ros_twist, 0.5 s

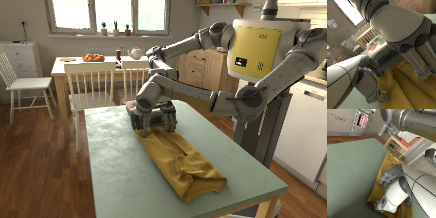R 525 -103 25, 1 3 -100, 21 98 3, 51, tips 13 17 134, 25 84 135, 7 84 136, -11 85 131. L 642 -133 20, 0 -1 -100, 21 98 -1, 51, tips 13 -17 134, 25 -85 136, 7 -85 136, -11 -85 131. Camera 1066 560 489, -56 -72 -41, -80 59 5

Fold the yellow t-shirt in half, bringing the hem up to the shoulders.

right_twist: {linear: {x: 0.001, y: 0.000, z: -0.004}, angular: {x: 0.00, y: 0.00, z: 0.00}}
right_gripper: {position: 0.050}
right_thumb: {thumb_x: 0.000, thumb_y: 0.000, thumb_z: 0.000}
right_index: {index_x: 0.000, index_y: 0.000, index_z: 0.000}
right_middle: {middle_x: 0.000, middle_y: 0.000, middle_z: 0.000}
right_ring: {ring_x: 0.000, ring_y: 0.000, ring_z: 0.000}
left_twist: {linear: {x: 0.000, y: -0.001, z: -0.002}, angular: {x: 0.00, y: 0.00, z: 0.00}}
left_gripper: {position: 0.052}
left_thumb: {thumb_x: 0.000, thumb_y: 0.000, thumb_z: 0.000}
left_index: {index_x: -0.002, index_y: 0.000, index_z: 0.000}
left_middle: {middle_x: -0.002, middle_y: 0.000, middle_z: -0.001}
left_ring: {ring_x: 0.000, ring_y: 0.000, ring_z: 0.000}
